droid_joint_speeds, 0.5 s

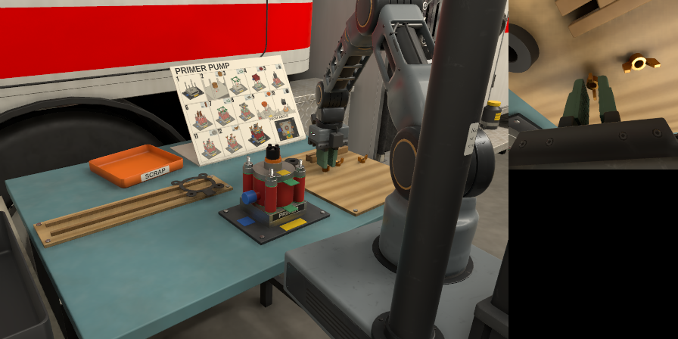R joints 20 42 95 0 44 -15, 524 -172 29, 0 0 -100, -10 -100 0, 16. Torso joints 509. Base. Camera -316 539 466, 80 -46 -39, -49 -87 1

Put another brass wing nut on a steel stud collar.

[0.00, 0.01, 0.00, 0.00, 0.00, 0.00, 1.00, 0.000, 0.000, 0.000, 0.000]
